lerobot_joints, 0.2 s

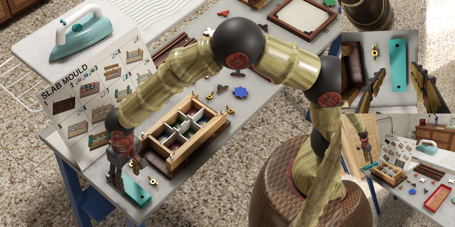R joints -37 19 36 89 0 35 36, 478 342 908, 0 1 -100, -1 100 1, 62. Torso joints 262. Base. Camera -155 816 2207, 43 -45 -78, -73 -69 0
{"j1.pos": -37.1, "j2.pos": 19.2, "j3.pos": 35.7, "j4.pos": 89.1, "j5.pos": 0.5, "j6.pos": 35.5, "j7.pos": 36.1, "grip.pos": 47, "t1.pos": 261.8, "forward.pos": 0.0, "left.pos": 0.0, "turn_left.pos": 0.0}

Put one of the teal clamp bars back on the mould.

{"j1.pos": -37.0, "j2.pos": 20.9, "j3.pos": 36.4, "j4.pos": 88.4, "j5.pos": 0.5, "j6.pos": 33.8, "j7.pos": 36.0, "grip.pos": 47, "t1.pos": 261.8, "forward.pos": 0.0, "left.pos": 0.0, "turn_left.pos": 0.0}
